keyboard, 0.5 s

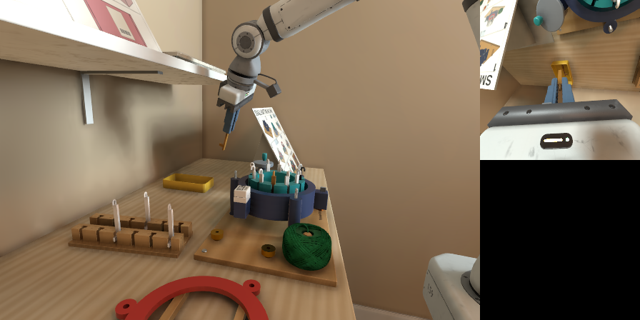R -27 64 683, -21 88 43, -43 31 -85, 8. Base. Camera 1060, 1 22 98, 100 -3 0

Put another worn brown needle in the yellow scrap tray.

> a85 f72 w67 i9 q12 j5 x2
